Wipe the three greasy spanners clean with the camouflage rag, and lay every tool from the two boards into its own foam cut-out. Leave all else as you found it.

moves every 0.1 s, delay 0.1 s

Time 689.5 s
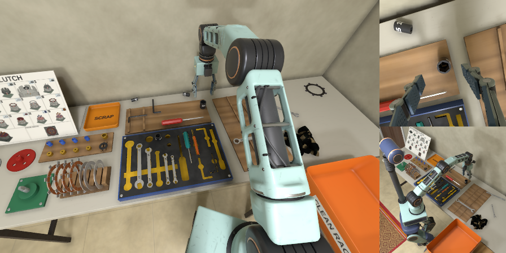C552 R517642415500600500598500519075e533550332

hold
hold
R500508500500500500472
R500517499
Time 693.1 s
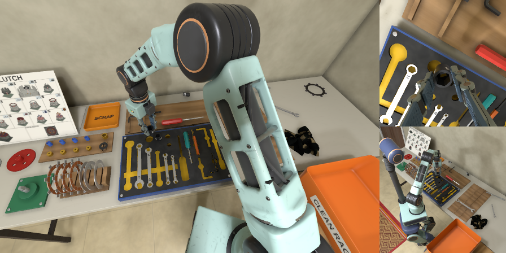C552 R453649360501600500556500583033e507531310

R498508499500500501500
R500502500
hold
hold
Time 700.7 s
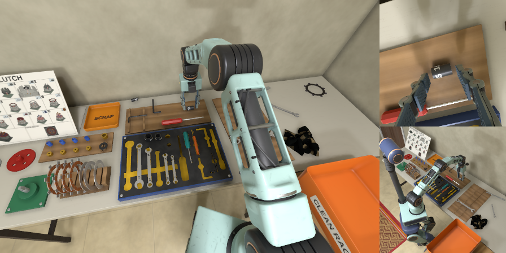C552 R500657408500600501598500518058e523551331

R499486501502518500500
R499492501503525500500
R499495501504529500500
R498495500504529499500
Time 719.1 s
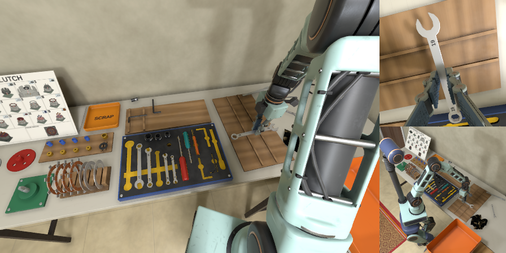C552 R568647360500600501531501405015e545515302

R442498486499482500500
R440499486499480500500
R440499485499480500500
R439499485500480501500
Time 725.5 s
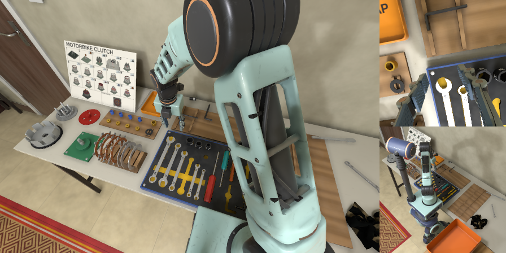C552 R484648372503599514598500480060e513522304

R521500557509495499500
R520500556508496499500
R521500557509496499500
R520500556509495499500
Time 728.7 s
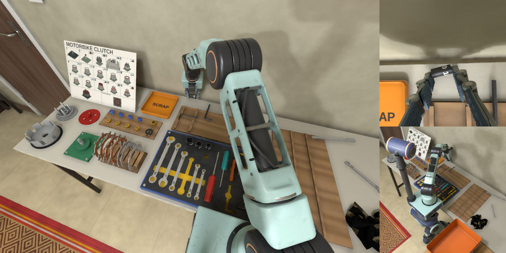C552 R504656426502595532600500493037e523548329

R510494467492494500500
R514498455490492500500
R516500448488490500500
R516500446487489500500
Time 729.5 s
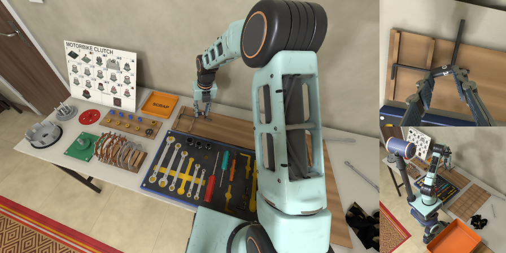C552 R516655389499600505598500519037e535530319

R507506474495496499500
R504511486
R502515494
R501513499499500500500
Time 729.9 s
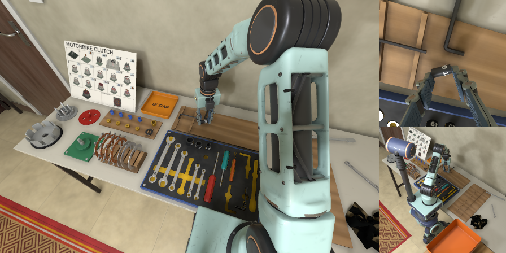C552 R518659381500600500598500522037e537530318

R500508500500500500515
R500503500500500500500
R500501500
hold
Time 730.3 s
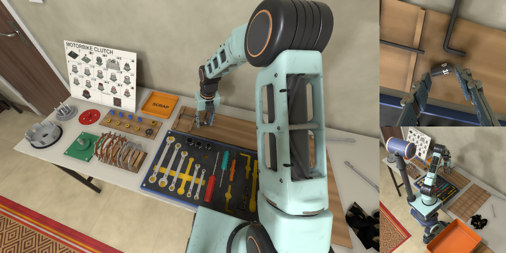C552 R518661381500600500598500522053e536531320

R500499500
R500492500
R500485500500499500500
R500481500501496500500
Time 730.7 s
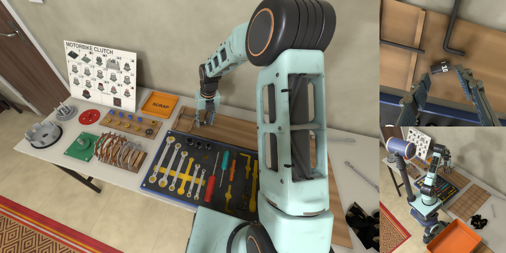C552 R518658381500600500597500523053e537529318

R501481501501491500500
R501487501502482501500
R501493501503474502500
R501496501503471502500
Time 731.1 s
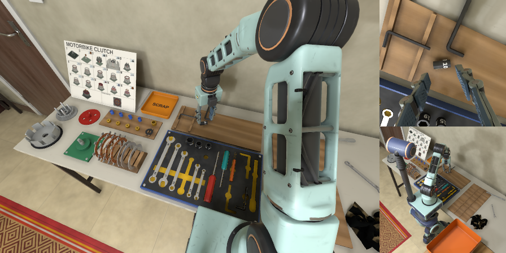C552 R518652381498600503589500546053e541526315

R501496501503471502500
R501497501503471503500
R502497501503471503500
R502496502502471503500
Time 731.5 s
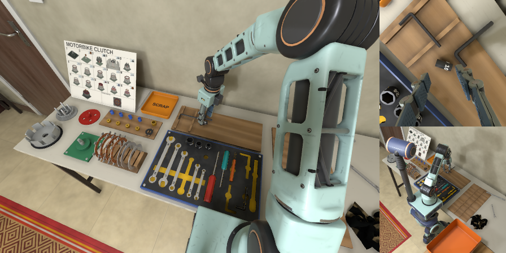C552 R519650382492600506560500580053e548525314

R501497502502471504500
R502497502501471504500
R502497501501472504500
R502497501501471504500
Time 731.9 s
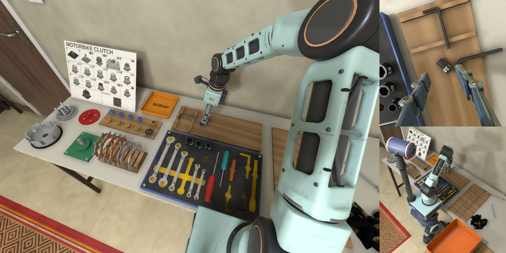C552 R519649383485599503520500598053e558528315

R503498502500471504500
R503498503500474504500
R503498502500479503500
R502498501500488502500
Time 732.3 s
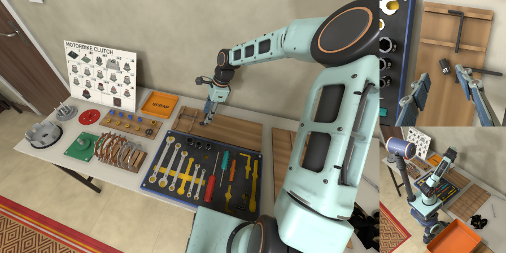C552 R521648384480598496482500598053e566534317

hold
R500500500500499500500
hold
hold
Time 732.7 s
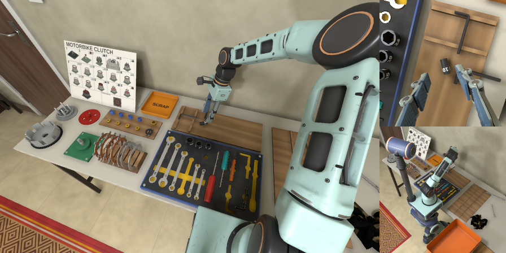C552 R521648384479598495477500597053e566534318

R503507502498500506473
R506514504497500513500
R508522505495500521500
R505524505494500526500
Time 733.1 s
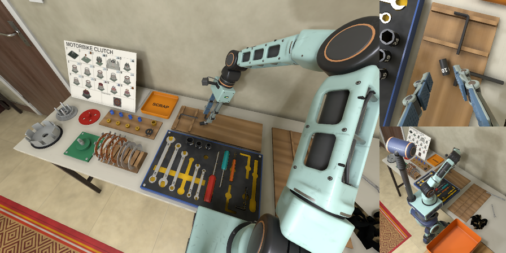C552 R523653385462592491477500597033e577545320

R501523503496500520500
R496520500498500512500
R493513499
R496508499500500501484
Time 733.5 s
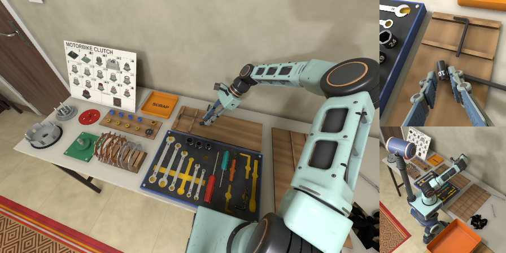C552 R522661386444582487477500597026e587560323

R498503499
R499501499
hold
hold
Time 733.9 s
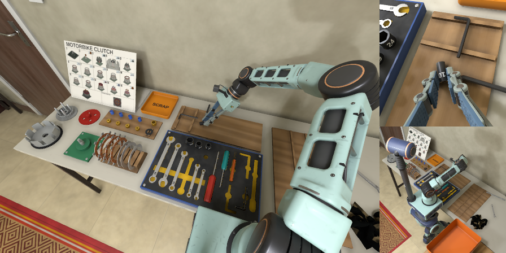C552 R521662385444582487477500597017e586560323

hold
R500499500
R500492500
R500483500500500499500
R500470498501500495500
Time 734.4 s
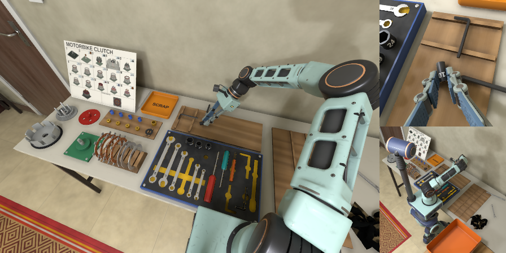C552 R521660385444582487477500597017e586558322

R499463494502500490500e487461488
R497470485504500482500
R496483476505500474500
R495493471506500471500
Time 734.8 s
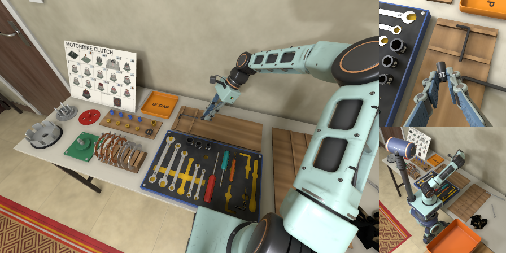C552 R521647381462592491477500597017e575536315

R495498470507500470500
R496500469506500470500
R496499469506500470500
R495499469506500469500
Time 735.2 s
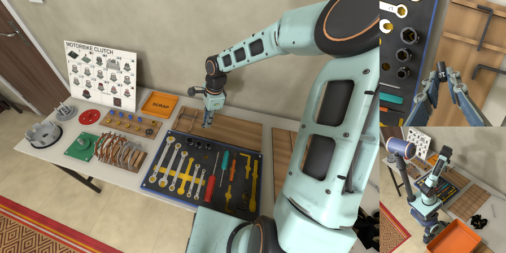C552 R519646367506600501477500597017e547519307

R495499470506500470500
R495499470506500470500
R495499469507500469500
R494499469507500470500
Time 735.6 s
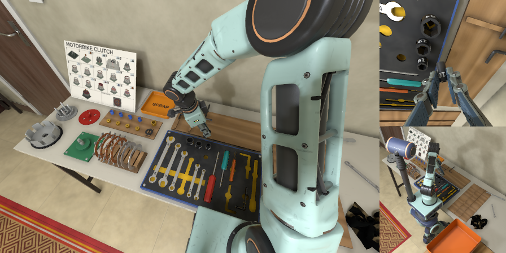C552 R517646354549587511477500597017e522520306

R494500468506501471500
R493504466505501476500
R493509468503500484500
R496514477501500492500
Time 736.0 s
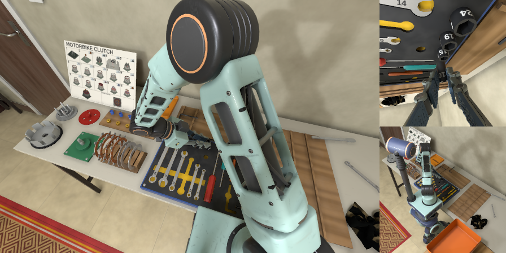C552 R514647340577561518478500597017e502531308

R498516489
R500510497
R500503499
hold
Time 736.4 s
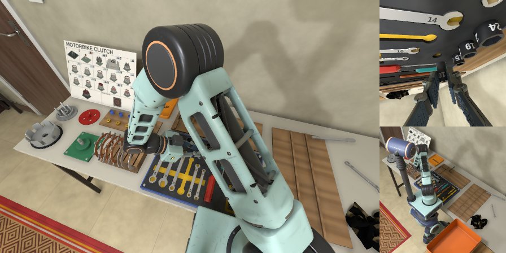C552 R513651335580557518478500598017e498535309

hold
R499503500
R499507499
R499511499
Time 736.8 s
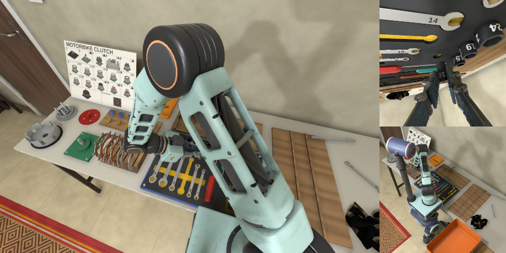C552 R513652335580557518478500598017e498536309

R499512499
R500512499
R500510500
R500506500
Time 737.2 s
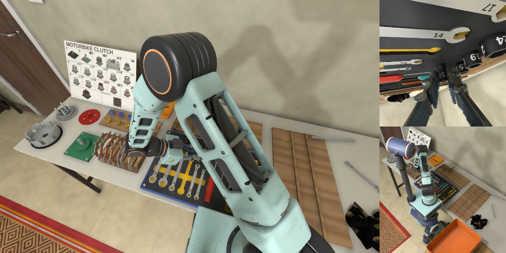C552 R513658335580557518478501598017e496540311

R500503500500500500510
R500502500500500500509
hold
hold
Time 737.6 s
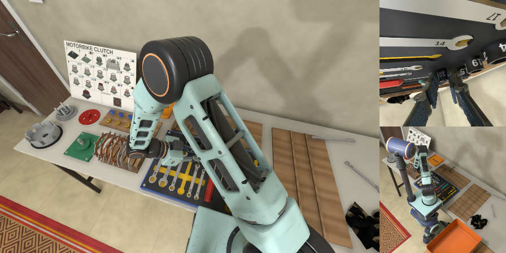C552 R513659335580557518478501598026e495540311

R500499500500500500516
R500493500
R500485501
R501476506500499502500e515481494
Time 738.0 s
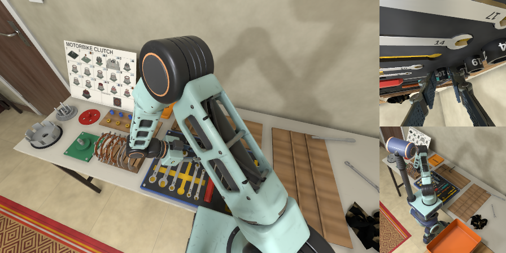C552 R513657335580557518478500598039e496538310

R502473513500496503500
R504481524498491508500
R505491534495485513500
R506498540493481516500
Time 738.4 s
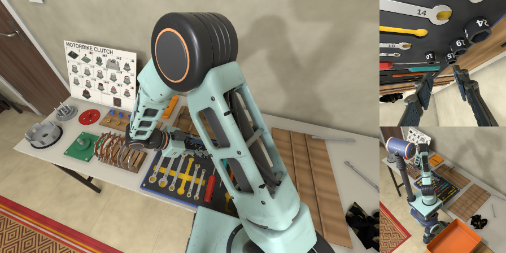C552 R514648343572565524468500595042e508526307

R505500540492479518500
R504501538490479517500
R505501538489479517500
R504501539487479516500
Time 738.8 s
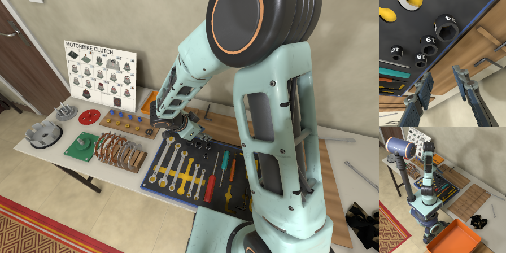C552 R516648360545584531441501581042e527518304

R504501538487479515500
R505501538486478514500
R505501538485478512500
R505500539483478511500
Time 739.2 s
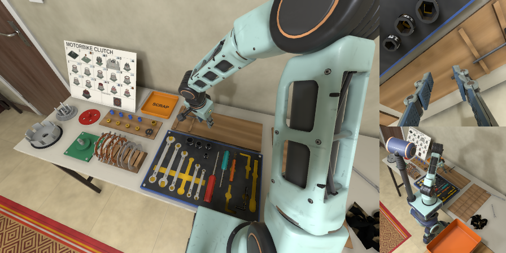C552 R518648376517596522419501558042e547522311

R505501539483479510500
R506501543487483507500
R506502544491488504500
R505502534496493502500
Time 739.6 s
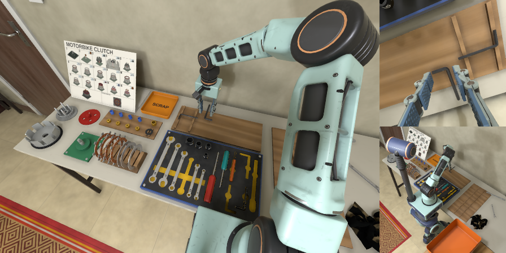C552 R520648394501600502406500534042e558542326

R504503521
R502501510
hold
hold
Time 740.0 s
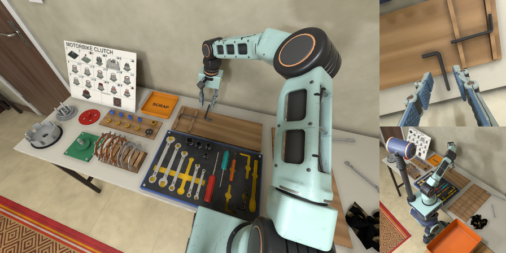C552 R522649402500600500405500530042e558547328

hold
R500506500500500500478
R501514501
R501522501
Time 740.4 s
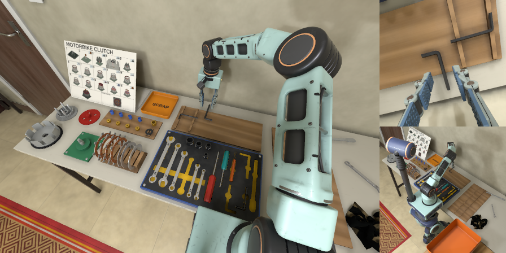C552 R522651402500600500405500530034e558548329

R501525500500501500500
R500522500
R500518500
R500512500
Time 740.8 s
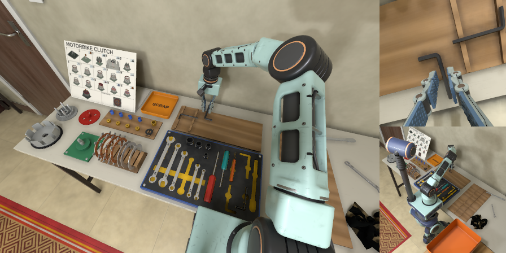C552 R522661402500600500405500531020e557553332

R500507500500500500480
hold
hold
hold
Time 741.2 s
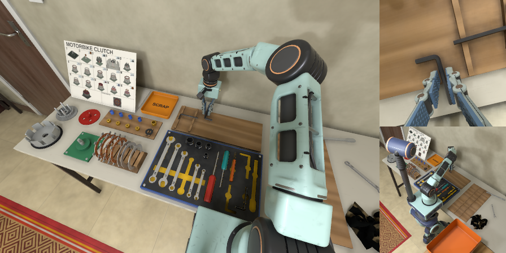C552 R522663402500600500405500531008e557554332

hold
hold
R500498500
R500492500e504498498
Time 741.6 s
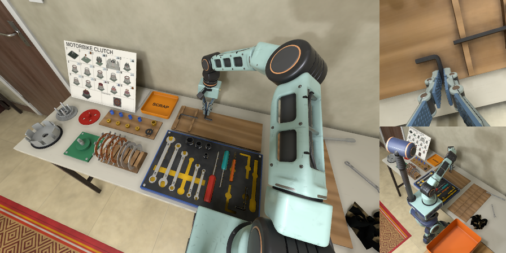C552 R522663402500600500405500531008e557554332

R500483499
R501471497500504500500
R503464494500509500500
R508471485500517500500
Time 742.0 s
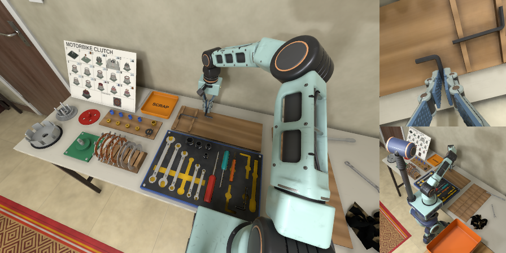C552 R523654401500600500407500536008e559547328

R513485477500524500500
R514494475500528500500
R512498477499529500500
R511500478499530500500
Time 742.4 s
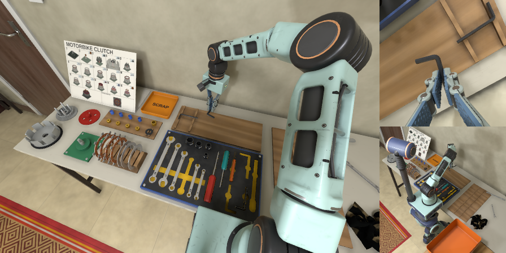C552 R528648392500600501425499566008e561536321

R512500478499530500500
R512499478500530500500
R512500478500531500500
R512500478499530500500
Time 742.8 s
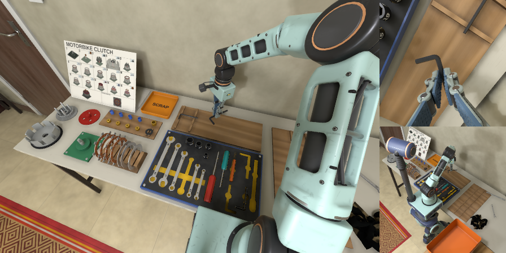C552 R533648383500600501463499593008e560528314

R512500478499530500500
R511499478500530500500
R511499478500530500500
R512500478499531500500
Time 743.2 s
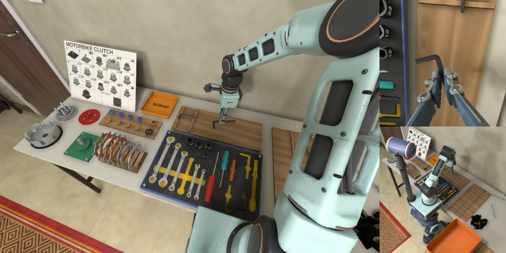C552 R538648373500600501508499600008e558521307

R512500478499531500500
R511500478499530500500
R511499478499530500500
R512499477499530499500
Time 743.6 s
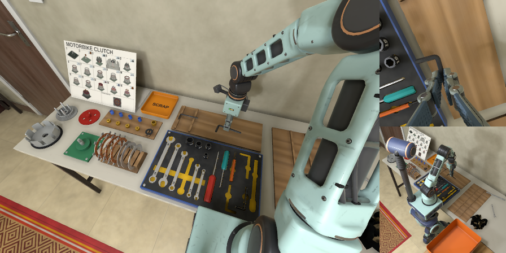C552 R543648363500600500552500585008e556516301

R512500478500529499500
R512500478500530500500
R512500478499530500500
R512499478499530500500
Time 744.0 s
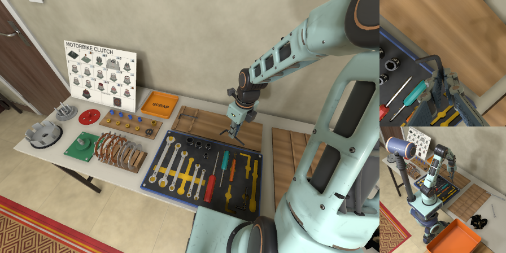C552 R548648354500600500584500554008e553512295

R511500478500531500500
R511500478500531500500
R512500477500530500500
R514499474499530499500
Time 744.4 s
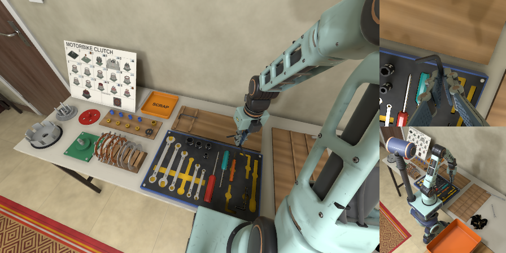C552 R553648344500600500599500511008e551508289

R516501470499529499500
R516507471500521500500
R515514473500513500500
R509517483499506500500
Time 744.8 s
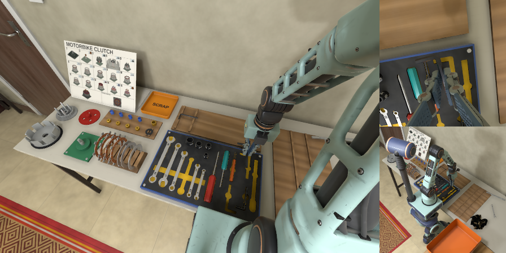C552 R560650332500600500597500474008e552506285

R503517492499502500500
R501511498
hold
hold
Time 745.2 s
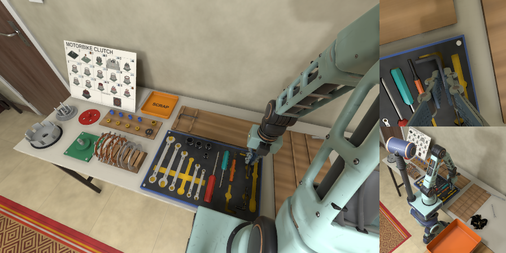C552 R562656328500600499596500470008e553508288

hold
R500503499
R500506499
R500507499501500500500
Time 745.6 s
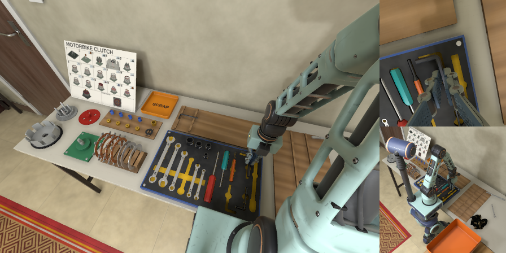C552 R562657328500600499596500471008e554509289

R500506500
R500504500
R500503500500500500510
R500501500500500500508
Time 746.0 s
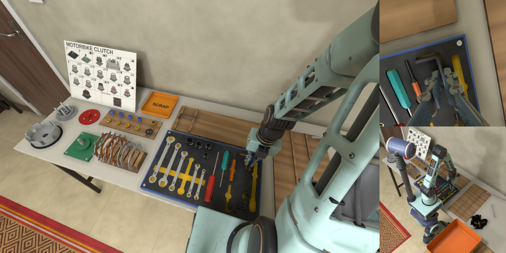C552 R562659328500600500596500471008e554510291

hold
hold
R500499500500500500530
R500492500
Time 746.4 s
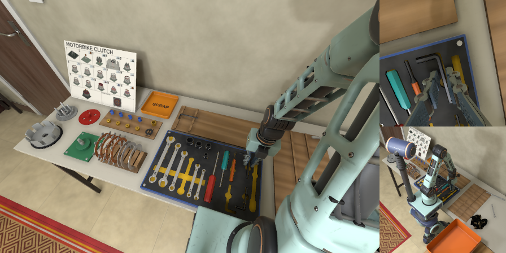C552 R562659328500600500596500471016e554509291

R502483499
R509476499
R520474498500499500500
R537484496500495500500
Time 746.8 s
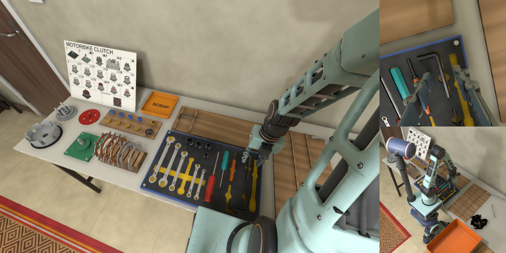C552 R565651328500600501596500471046e553505282

R552494494499492500500
R561499494499489500500
R563500493500486500500
R564500493500484499500
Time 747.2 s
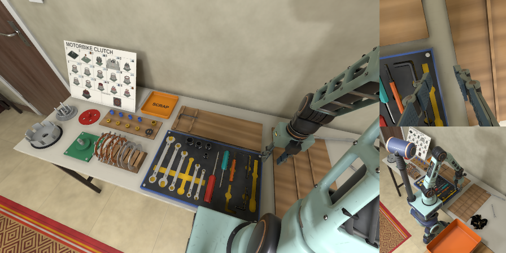C552 R587648325499600500599501484046e564507280

R565501493500484499500
R564501493500484499500
R563500493500484499500
R562499494500484499500
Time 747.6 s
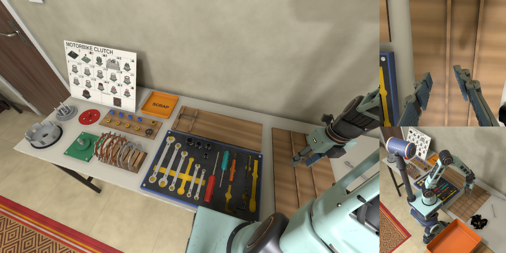C552 R615648322499600500600501508046e578513280

R563500494500484499500
R564500493500484499500
R563500493500485499500
R564500494501486499500
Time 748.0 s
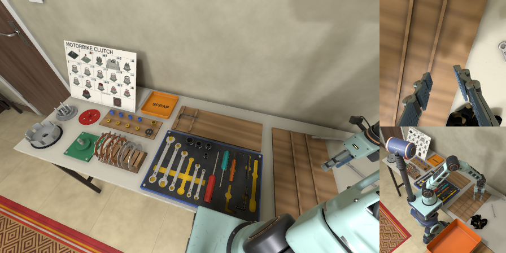C552 R643648319499600500595501532046e594522278

R562501494501487499500
R560501493500490499500
R554502494500495499500
R540505496500498498500
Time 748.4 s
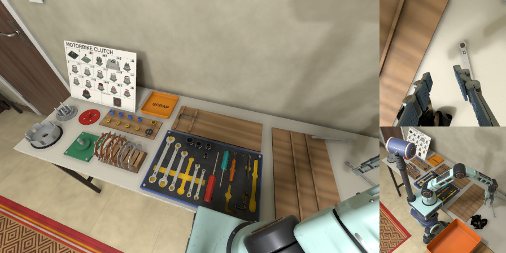C552 R670648316499600500588501547046e608535276

R522508499
R508506501
R503502500
hold
